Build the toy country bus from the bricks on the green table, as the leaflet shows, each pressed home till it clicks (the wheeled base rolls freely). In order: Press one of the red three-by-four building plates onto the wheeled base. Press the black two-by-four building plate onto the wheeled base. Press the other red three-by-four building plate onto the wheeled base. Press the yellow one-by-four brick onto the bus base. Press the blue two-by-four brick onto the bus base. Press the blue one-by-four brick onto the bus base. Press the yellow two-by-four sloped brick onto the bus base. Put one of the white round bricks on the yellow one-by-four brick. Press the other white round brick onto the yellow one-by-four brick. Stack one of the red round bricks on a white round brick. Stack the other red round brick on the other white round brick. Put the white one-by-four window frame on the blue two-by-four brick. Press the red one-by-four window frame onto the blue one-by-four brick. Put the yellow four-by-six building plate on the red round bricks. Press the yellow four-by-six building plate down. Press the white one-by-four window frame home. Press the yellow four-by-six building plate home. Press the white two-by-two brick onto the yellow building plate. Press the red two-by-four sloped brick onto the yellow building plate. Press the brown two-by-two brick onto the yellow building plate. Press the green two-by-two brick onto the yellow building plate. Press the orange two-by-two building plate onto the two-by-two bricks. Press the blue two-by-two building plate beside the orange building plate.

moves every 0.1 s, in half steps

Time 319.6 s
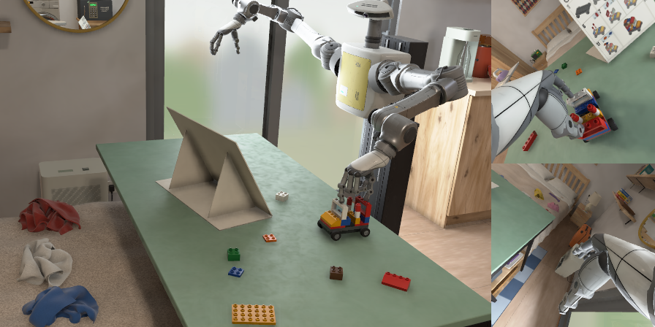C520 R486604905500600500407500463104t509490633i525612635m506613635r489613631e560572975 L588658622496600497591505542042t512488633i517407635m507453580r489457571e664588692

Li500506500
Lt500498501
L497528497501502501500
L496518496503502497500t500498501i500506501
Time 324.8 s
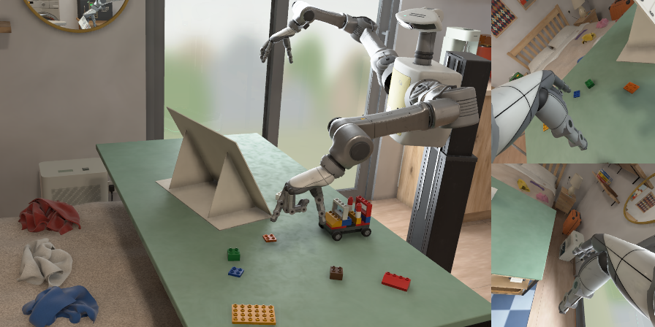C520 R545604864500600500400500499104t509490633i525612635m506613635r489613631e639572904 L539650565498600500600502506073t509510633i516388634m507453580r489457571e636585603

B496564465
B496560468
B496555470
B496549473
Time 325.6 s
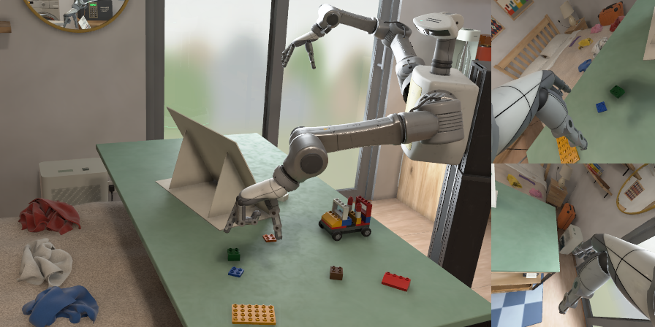C520 R565604841500600500401500515104t509490633i525612635m506613635r489613631e665572866 L511650546498600500600502490073t509510633i516388634m507453580r489457571e613585569

B499515492
hold
hold
hold
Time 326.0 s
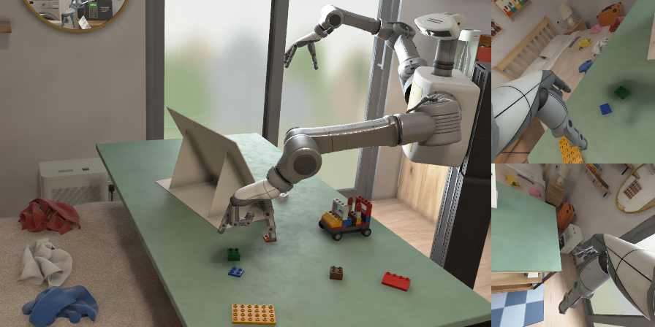C520 R566604839500600500401500516104t509490633i525612635m506613635r489613631e667572862 L509650545498600500599502489073t509510633i516388634m507453580r489457571e611585566

hold
hold
hold
hold
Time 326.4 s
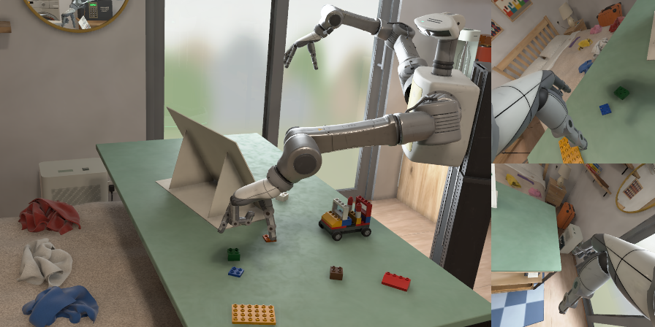C520 R566604839500600500401500516104t509490633i525612635m506613635r489613631e666572862 L509650545498600500599502489073t509510633i516388634m507453580r489457571e611585566

hold
R496504501 L499504498500492500500t500496501i500501500
L498508493500482500500t501492501i500504501
L500510485500474500500t501490501i500507501
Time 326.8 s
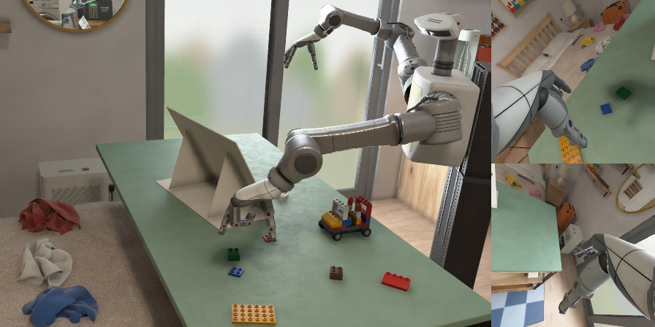C520 R566604839500600500401500516104t509490633i525612635m506613635r489613631e666572862 L509651544498600500600502495068t509506634i516390635m507453580r489457571e612585566

R497502503 L501512482498468499500t501490500i500509501
L502514480499466498500t501490499i500510500
L500514479500464500500t500496500i500510499
L500514479500462500500t500496499i500504500
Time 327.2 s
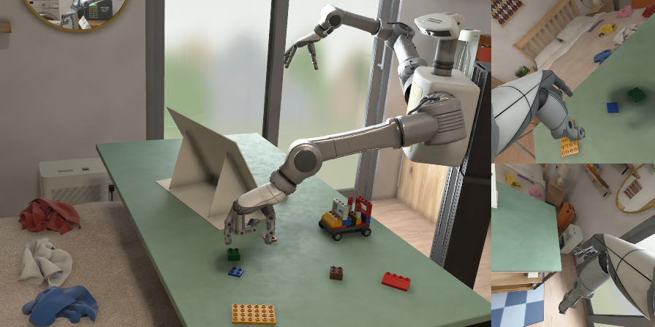C520 R566604839500600500401500516104t509490633i525612635m506613635r489613631e666572862 L510653540499600500598501520049t511494634i516403635m507453580r489457571e613585565

L500514479500462500500i500503499
L500514479498464499500t500494500i500505501m500500499
L502514480498464499500t500499499i500502499m499500500
L500514479500462500500
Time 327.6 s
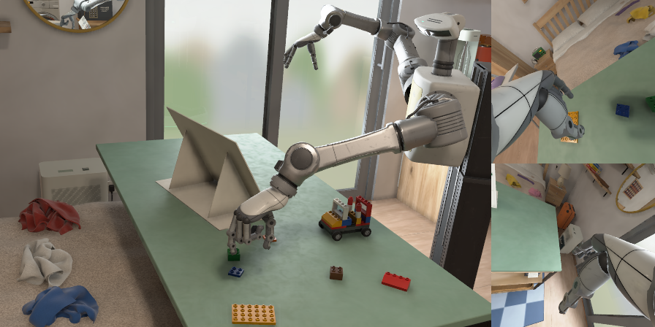C520 R566604839500600500401500516104t509490633i525612635m506613635r489613631e666572862 L511655536500600500589500546043t512490633i516408635m507453580r489457571e613586565

L500514477500462500500m500500501
L500514477498462499500t500501500
L500514477498464499500
L500514479498464499500
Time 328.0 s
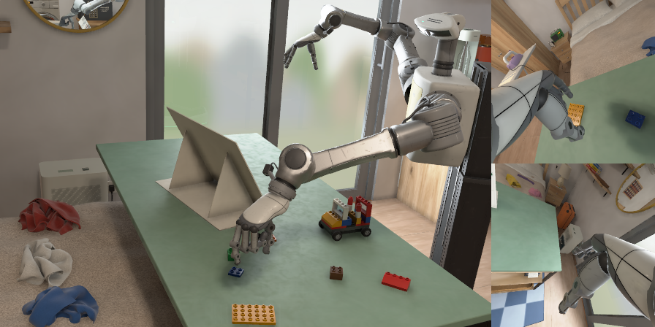C520 R566604839500600500401500516104t509490633i525612635m506613635r489613631e666572862 L512658532500600500575500566045t512491632i516407634m507453581r489457571e611588565

L502514478500462500500
L500514479500462500500
L500514477498462499500
L500514479499462498500
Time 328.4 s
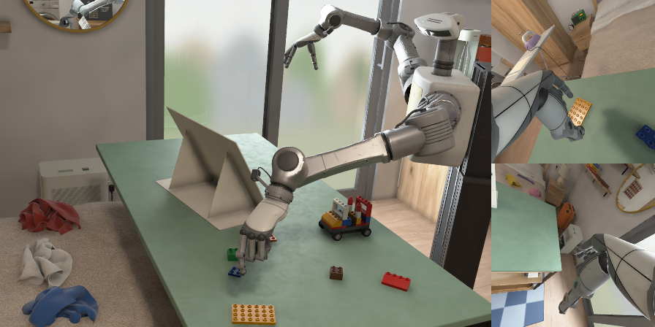C520 R566604839500600500401500516104t509490633i525612635m506613635r489613631e666572862 L513660527499600500554500584045t512491632i516407634m507453581r489457571e607592566

L500514479501464498500
L500514479500464500500
L500514477498462499500
L500514477499462498500e497490503
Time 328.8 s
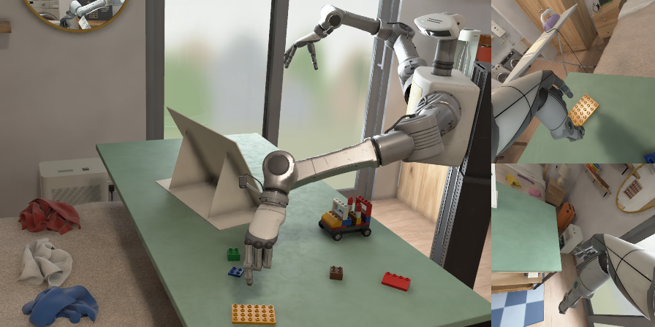C520 R566604839500600500401500516104t509490633i525612635m506613635r489613631e666572862 L514663522500600501525500597045t512491632i516407634m507453581r489457571e602597568

L500514477499464498500e495492503
L500514479498466499500
L499514483500468500500
L496510484500476500500
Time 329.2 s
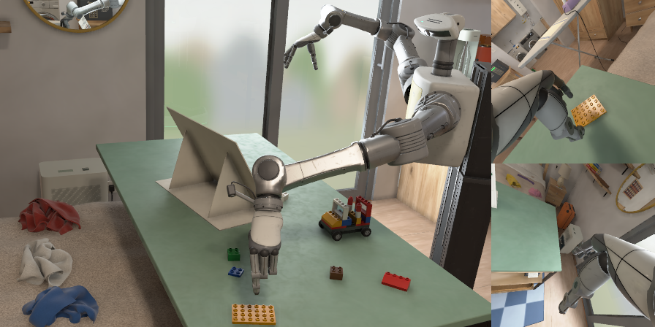C520 R566604839500600500401500516104t509490633i525612635m506613635r489613631e666572862 L515665518500600501500499600045t512491632i516407634m507453581r489457571e594600572

L495508488498484499500
L495506494499492498500
hold
hold
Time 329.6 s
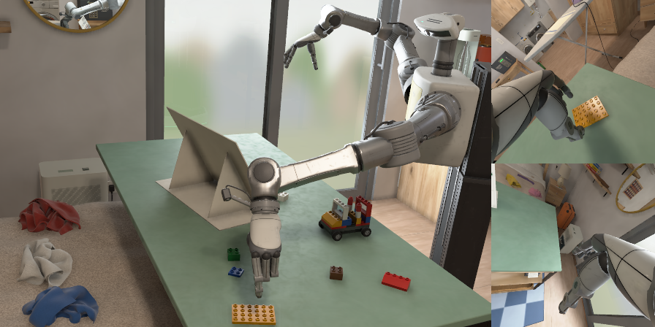C520 R566604839500600500401500516104t509490633i525612635m506613635r489613631e666572862 L515666517500600501492500600045t512491632i516407634m507453581r489457571e591602574

L497502497500500500500
hold
L494504498
hold
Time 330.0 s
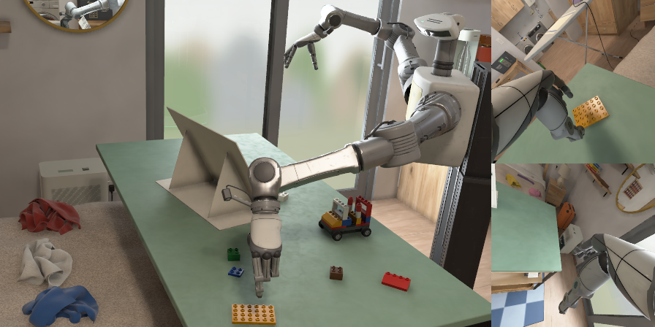C520 R566604839500600500401500516104t509490633i525612635m506613635r489613631e666572862 L515666517500600501492499600045t512491632i516407634m507453581r489457571e592602574

hold
hold
L493516490500502500500
L488532482500504500500
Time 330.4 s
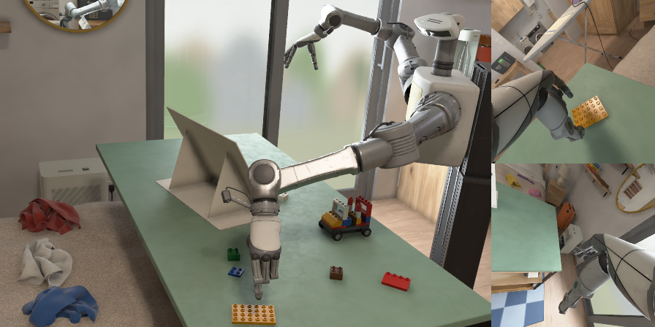C520 R567604839500600500401500516104t509490633i525612635m506613635r489613631e666572862 L515668516500600501493499600045t512491632i516407634m507453581r489457571e591603574

L487550480498506499500
L488562484498506501500
L491564489499506502500
L493556494
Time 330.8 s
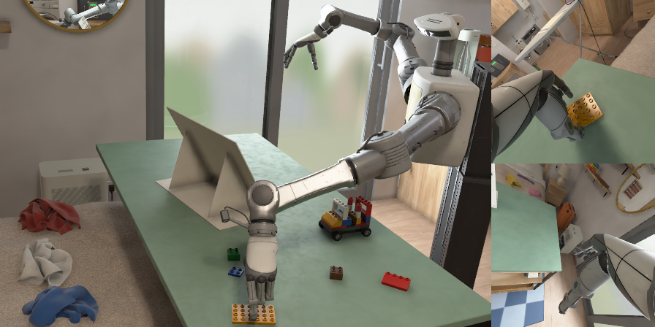C520 R566604839500600500401500516104t509490633i525612635m506613635r489613631e666572862 L513680514500600501497499600045t512491632i516407634m507453581r489457571e588610576

L495542494
L495530496
L495518496
hold
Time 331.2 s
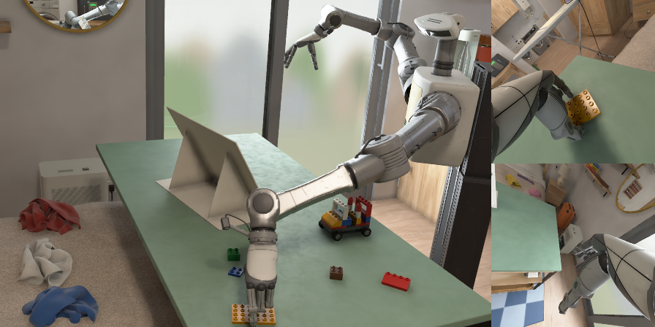C520 R567604839500600500401500516104t509490633i525612635m506613635r489613631e666572862 L513683514499600499497500600045t512491632i516407634m507453581r489457571e588614577

hold
Lt500501500
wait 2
Lt501497497i500503497
Lt501496495i500505495
Lt501495495i500506495
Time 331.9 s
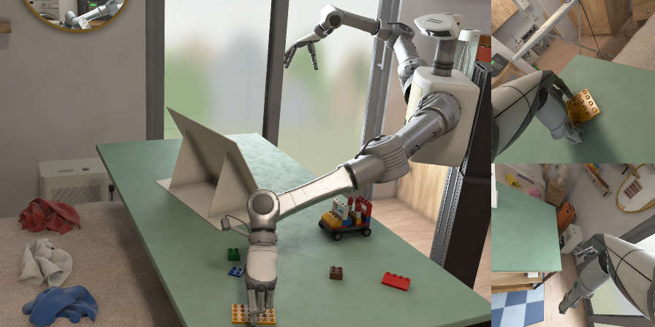C520 R566604839500600500401500516104t509490633i525612635m506613635r489613631e666572862 L514684514499600500497500600041t513489629i516410631m507453581r489457571e588614577

Lt501495495i500505495
Lt501496497i500504497
Lt500494501i501507501m500500498r500500499
Lt500495502m500500497r500500498
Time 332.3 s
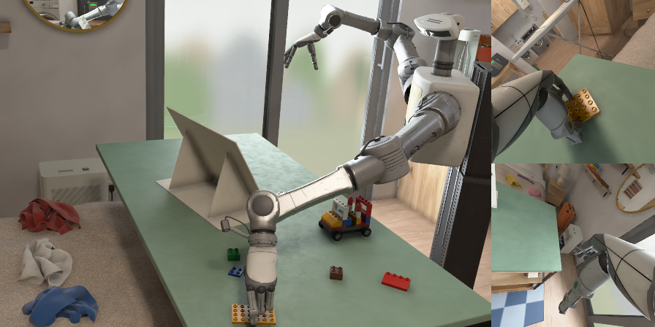C520 R566604839500600500401500516104t509490633i525612635m506613635r489613631e666572862 L514684513500600500497500600036t513485627i516413628m507453579r489457570e588614577

Lt500494500i501508500m500500497r500499497
Lt500494498i501507498m500500497
Lt500494498
Lt500495499r500500499
L493504496
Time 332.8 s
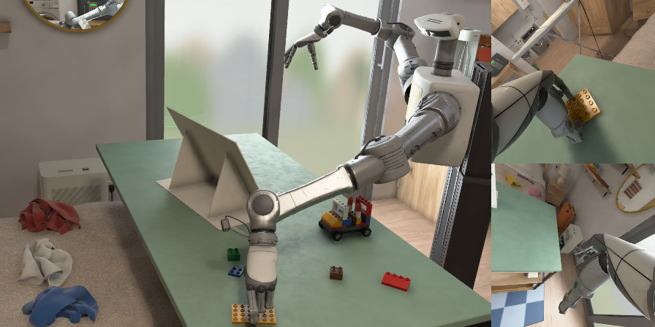C520 R566604839500600500401500516104t509490633i525612635m506613635r489613631e666572862 L514684513500600500497500600034t514484626i517415627m507453576r489456567e588614577

L493504496
L492502498t500494499i500505499
L492498498
L495492496t500492499i500507499m500500498r500500499
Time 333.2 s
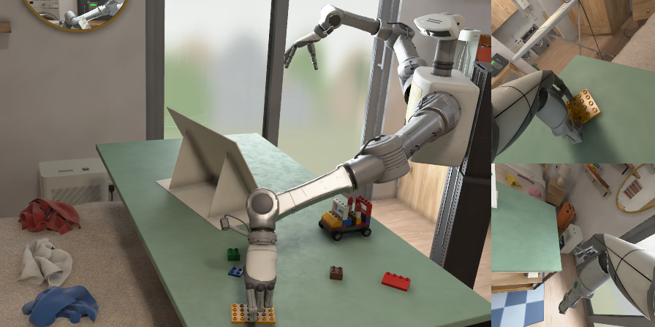C520 R566604839500600500401500516104t509490633i525612635m506613635r489613631e666572862 L513683514500600500497500600033t514484626i516416627m507453576r489456567e588614577

L495478494t500491499i501508499r500500498
L495460496t500490498i501509498m500500498
L496444499500506500500t500490498i501511497m500500498r500499498
Re541482493 L498436501500514500500t500489498e559424461
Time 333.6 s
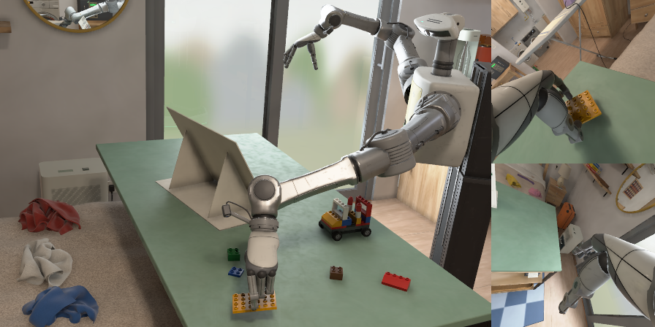C520 R566604839500600500401500516104t509490633i525612635m506613635r489613631e666572862 L513675514500600500499500600033t514483626i516415627m507453573r489455565e590609575

L498438506500524500500t501488498i502512497
L502450515501532498500t500487498i502513497m500499499r500500499
L504460522501536498500t500486497i502514496m500499498
L504466528502538501500t501485497i502515496r500500498
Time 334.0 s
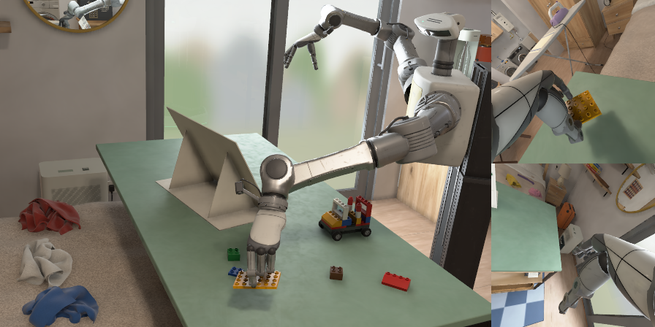C520 R566604839500600500401500516104t509490633i525612635m506613635r489613631e666573862 L515662517500600499524501597033t514483626i517416627m507452571r489455563e599598569

L507472535502540501500t501484497i502516496
L507476540502540501500t501483497i502517496m500500499r500499499
L509480540502540501500t501482496i502518495m500500498r500499499
L511484543502540501500t501481496r500499499
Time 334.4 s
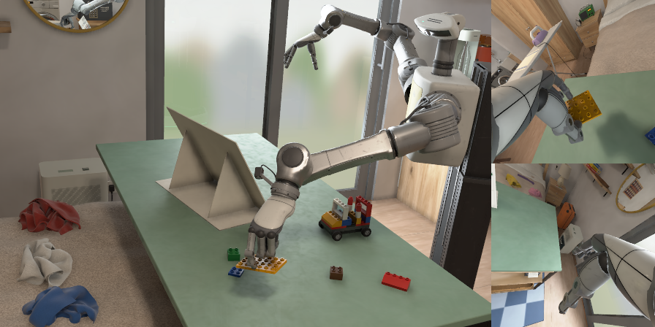C520 R566604839500600500401500516104t509490633i525612635m506613635r489613631e666573863 L517657526500600499551501586033t514483626i517416627m507452569r489454562e610589565

L510486545502540499500t501481496i502519495
L510488545502540499500t501481496r500500499
L508490544502538501500t501481496m500499499
L510492545502538501500t501481496
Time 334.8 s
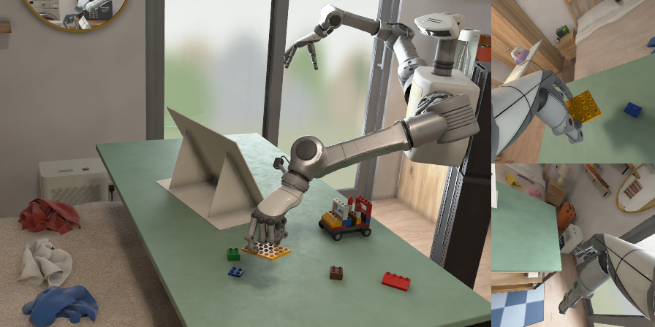C520 R566604839500600500401500516104t509490633i525612635m506613635r489613631e666573863 L520654536500600499573501568034t514483626i517416627m507451568r489454561e618582564

L512492545502540501500t501481496
L510494545502540501500t501481496
L510494546502540499500t501481496
L510496546501540498500t501481496
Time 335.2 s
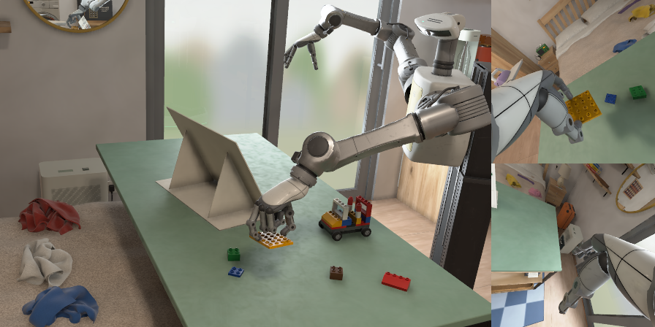C520 R566604839500600500401500516104t509490633i525612635m506613635r489613631e666573863 L523652545500600500590500544034t514483626i517416627m507451568r489454561e625576564

L510496546500538500500t501481496
L510498545502538501500t501481496
L510498545502540499500t501481496
L510498546502540499500t501481496
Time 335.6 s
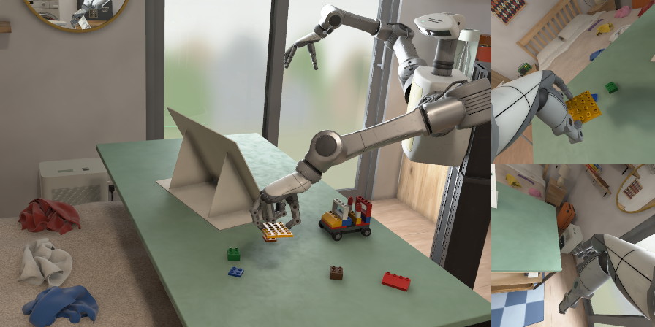C520 R566604839500600500401500516104t509490633i525612635m506613635r489613631e666573863 L526651555500600499599500517034t514483626i517416627m507451568r489454561e628572564

L509498548502540501500t501481496
L510498546502540501500t501481496
L511500547501540498500t501481496
L511502549501538498500t502481496
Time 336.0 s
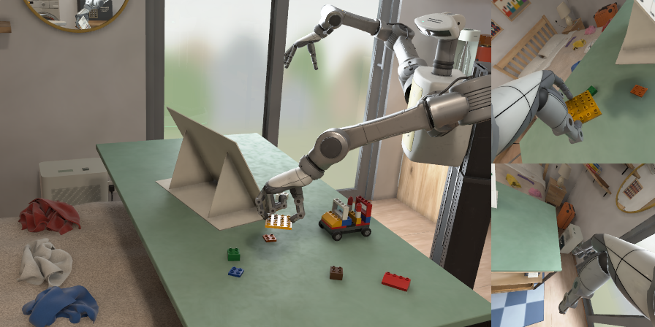C520 R566604839500600500401500516104t509490633i525612635m506613635r489613631e666573863 L529650565500600499599500488034t514483626i517416627m507451568r489454561e631570565

L509502548502538499500t502481496
L509500548502540501500t502481496
L509500548500540500500t502481496
L509500548501540498500t502481496
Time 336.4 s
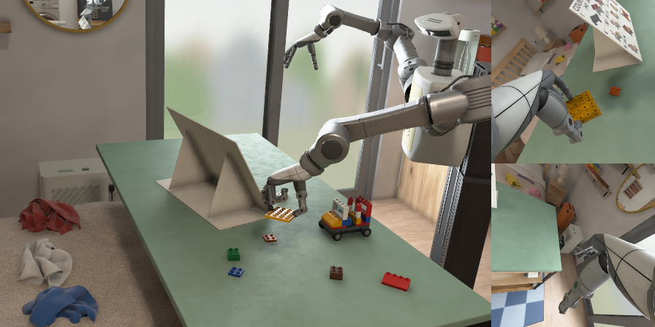C520 R566604839500600500401500516104t509490633i525612635m506613635r489613631e666573863 L532649575499600499592501461034t514483626i517416627m507451568r489454561e631570565

L509502548501540498500t502481496
L509502548502540499500t502481496
L509502548502540499500t502481496
L509502548501540498500t502481496
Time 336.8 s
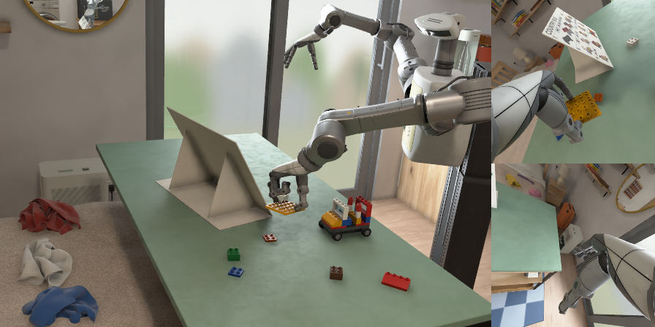C520 R566604839500600500401500516104t509490633i525612635m506613635r489613631e666573863 L535649585499600500577500436034t514483626i517416627m507451568r489454561e629571565

L509502548501540498500t502481496
L509500548502538499500t502481496
L509500548502538499500t502481496
L510502546501540498500t502481496
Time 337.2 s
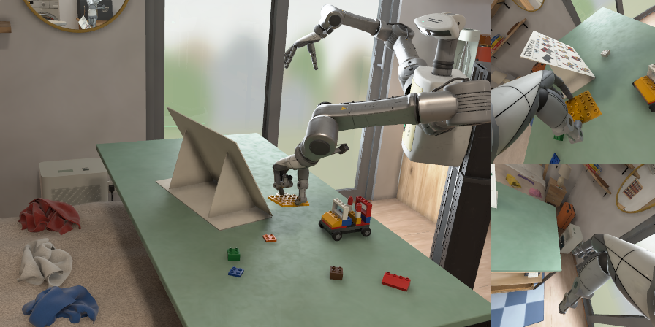C520 R566604839500600500401500516104t509490633i525612635m506613635r489613631e666573863 L538649595499600500556500417034t514483626i517416627m507451568r489454561e626572565

L510502546501540498500t502481496
L509502548501540498500t502481496
L509502548501540498500t502481496
L510502546500538500500t502481496
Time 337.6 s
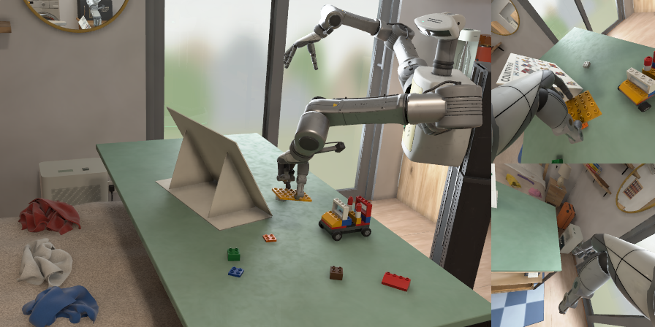C520 R566604839500600500401500516104t509490633i525612635m506613635r489613631e666573863 L541649605500600500529500404034t514483626i517416627m507451568r489454561e621575565

L510500546501538498500t502481496
L511500547501540498500t502481496
L510502546502540499500t502481496
L510502545502538499500t502481496
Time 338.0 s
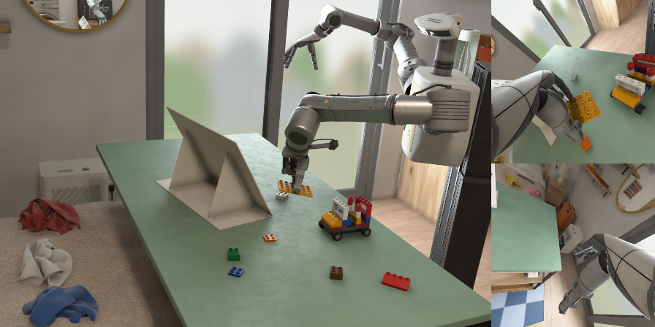C520 R566604839500600500401500516104t509490633i525612635m506613635r489613631e666573863 L544649614500600500504500400034t514483626i517416627m507451568r489454561e615578566

L507502533500528500500t502481496
L501502517500514500500t502481496
Lt502481496
Lt502481496
Lt502481496
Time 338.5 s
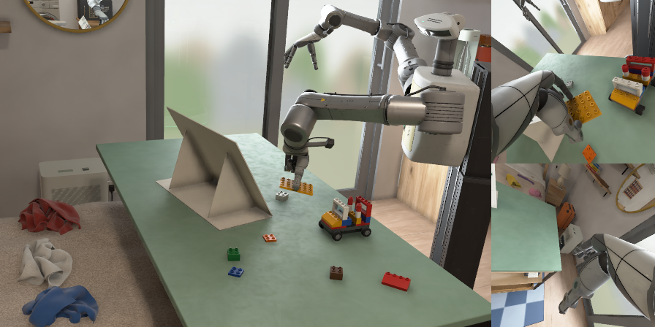C520 R567604839500600500401500516104t509490633i525612635m506613635r489613631e666573862 L545648619500600500491500400034t514483626i517416627m507451568r489454561e612579567

L498502506500504500500t502481496
L501502517500514500500t502481496e521476500
L501502519500516500500t502481496e519478499
L499502510t502481496
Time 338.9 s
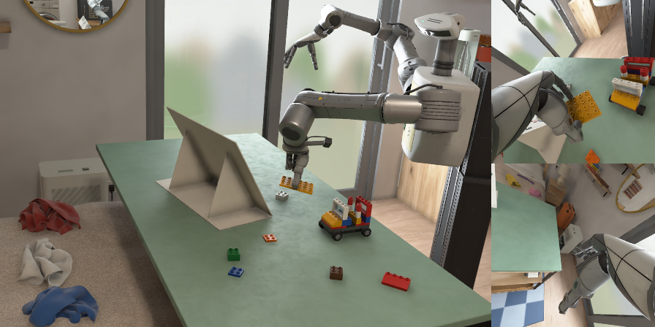C520 R566604839500600500401500516104t509490633i525612635m506613635r489613631e666573863 L546648621499600501483500401034t514483626i517416627m507451568r489454561e610579567

Lt502481496
Lt502481496
Lt502481496
Lt502481496 B501498503
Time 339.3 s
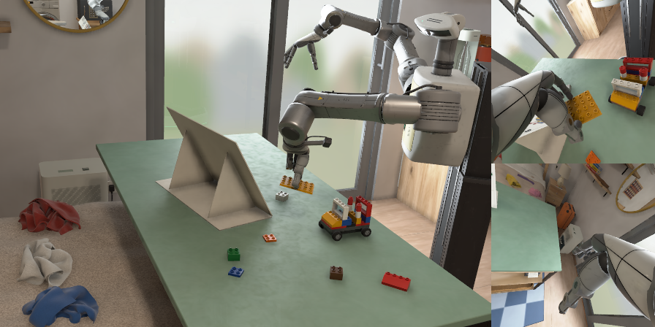C520 R567604839500600500401500516104t509490633i525612635m506613635r489613631e666573863 L546648622500600501483500402034t514483626i517416627m507451568r489454561e610579567

Lt502481496 B503490513
Lt502481496 B506480527
Lt502481496 B509470541
Lt502481496 B512461553
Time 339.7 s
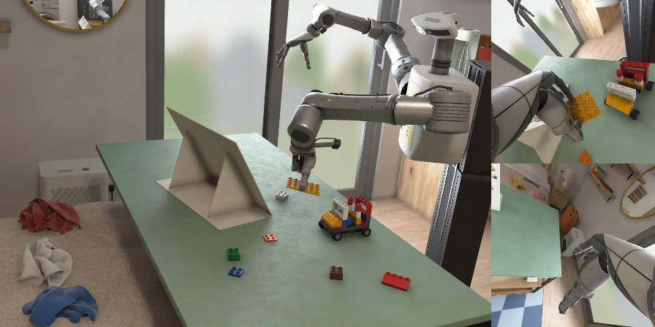C520 R556604838500600500400500509104t509490633i525612635m506613635r489613631e654573869 L552649620500600501490501401034t514483626i517416627m507451568r489454561e619579571

Lt502481496 B515453563
Lt502481496 B517448570
Lt502481496 B518446574
B519446575
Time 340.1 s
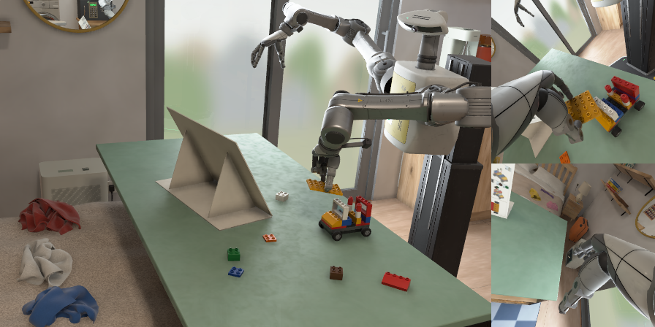C520 R532604836500600500400500492104t509490633i525612635m506613635r489613631e617573884 L565648619499600500507500400034t514483626i517416627m507451568r489454561e644579585

B518448572
B517451567
B514457559
B511464548
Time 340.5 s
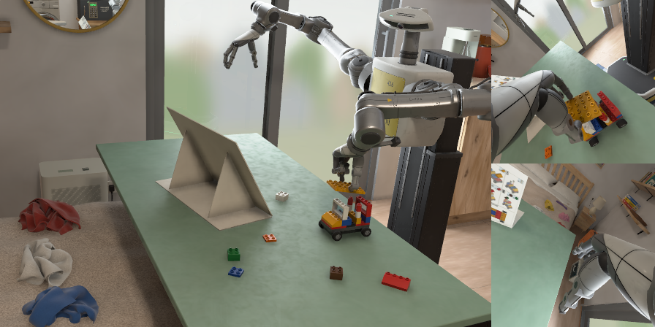C520 R501604825500600500405500469104t509490633i525612635m506613635r489613631e580573891 L583648622499600500529500404034t514483626i517416627m507451568r489454561e665579602

B508474535
B505485521
hold
hold
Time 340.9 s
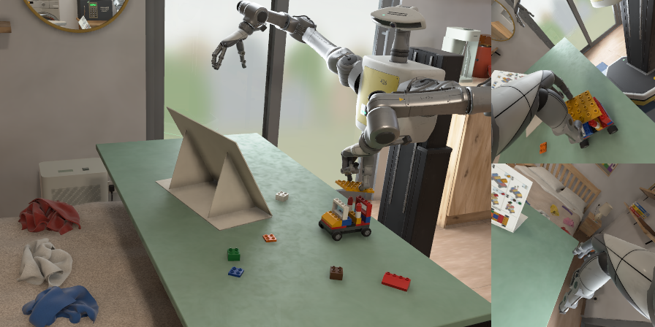C520 R493604820500600500407500463104t509490633i525612635m506613635r489613631e566573891 L588648623499600500536500407034t514483626i517416627m507451568r489454561e671579610

hold
hold
hold
hold
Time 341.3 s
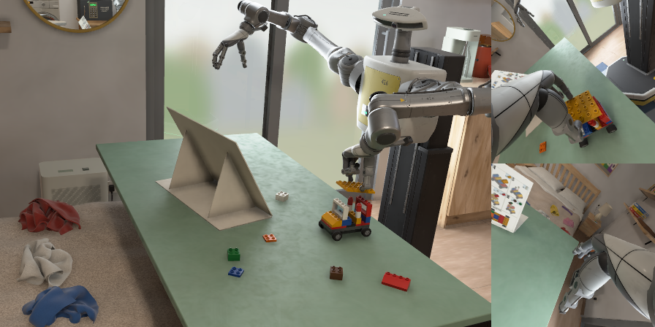C520 R493604820500600500407500463104t509490633i525612635m506613635r489613631e566573891 L588648623499600500536500407034t514483626i517416627m507451568r489454561e671579610

hold
hold
R497502497 L496512498503500494500
L490520498505500487500
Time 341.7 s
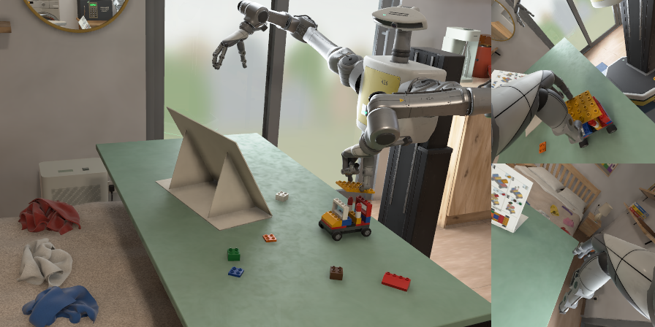C520 R493604820500600500407500463104t509490633i525612635m506613635r489613631e566573891 L588649623501600501536501407034t514483626i517416627m507451568r489454561e670579609

L487526495506500483500
L489530494508500482500
L492528497506502486500
L494524497503502492500
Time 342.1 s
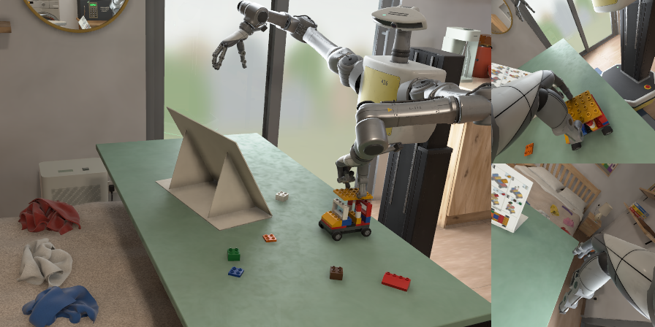C520 R493604819500600500407500463104t509490633i525612635m506613635r489613631e566573891 L587654623512599506536501407034t514483626i517416627m507451568r489454561e663584607

L497514497
hold
hold
R496502498
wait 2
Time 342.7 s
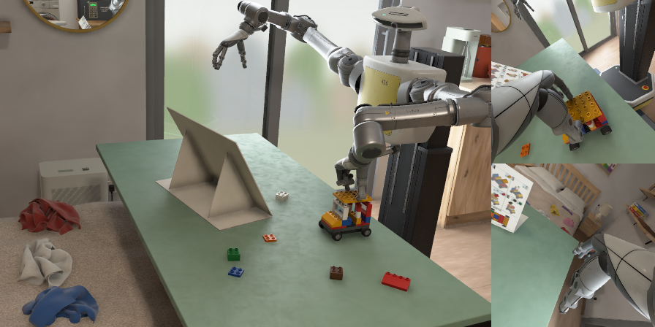C520 R493604820500600500407500463104t509490633i525612635m506613635r489613631e566573891 L587656623514599506535501406034t514483626i517416627m507451568r489454561e662585607

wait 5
L500506503500498500500
L501508507500496500500
L501510504500496500500
L499512499
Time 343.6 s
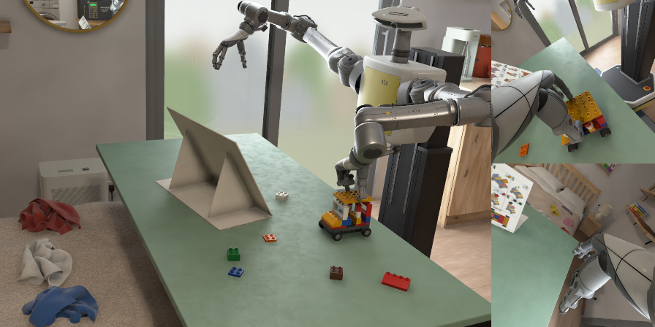C520 R493604820500600500407500463104t509490633i525612635m506613635r489613631e566573891 L587657624514599506537501407034t514483626i517416627m507451568r489454561e663585607

L497512497
L496512498
L497510497
hold
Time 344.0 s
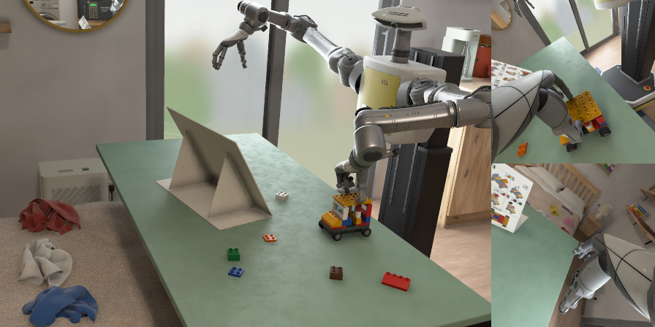C520 R493604819500600500407500463104t509490633i525612635m506613635r489613631e566573891 L587658624514599506537501407034t514483626i517416627m507451568r489454561e662585607

L499506496
hold
hold
L496506498
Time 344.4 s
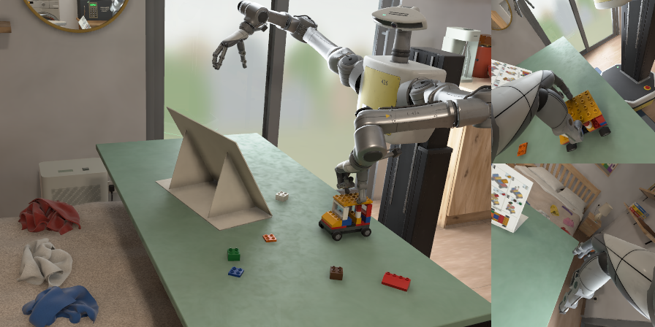C520 R493604820500600500407500463104t509490633i525612635m506613635r489613631e566573891 L588659624514599506537501407034t514483626i517416627m507451568r489454561e662585607

L496506501
hold
L497508500
L497508497
